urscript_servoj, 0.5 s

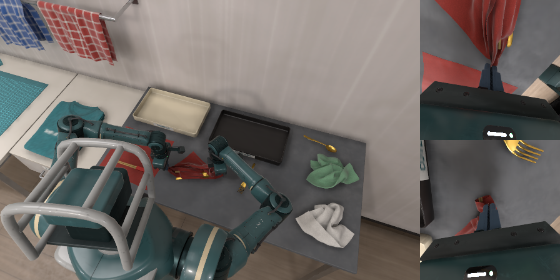R joints 61 28 -73 93 -115 94 121, 464 -109 42, 0 -1 -100, -87 -49 0, 2. L joints 83 35 -104 107 79 -74 -7, 412 119 43, 1 0 -100, -99 -16 0, 3. Torso joints 446. Base. Camera -62 -287 1122, 52 21 -83, 34 -94 -3
servoj([1.0725, 0.4957, -1.2821, 1.6304, -2.0085, 1.6346, 2.1187]) # right
rq_move(250) # right
servoj([1.4462, 0.6143, -1.8112, 1.8653, 1.3728, -1.2984, -0.1188]) # left
rq_move(249) # left
set_torso([0.446])
set_base([0.000, 0.000, 0.0000])

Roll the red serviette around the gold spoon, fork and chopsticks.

servoj([1.0916, 0.4975, -1.2979, 1.6053, -1.9927, 1.6169, 1.9384]) # right
rq_move(254) # right
servoj([1.4353, 0.6197, -1.7934, 1.8733, 1.3650, -1.3136, 0.0589]) # left
rq_move(255) # left
set_base([0.000, 0.000, -0.0001])
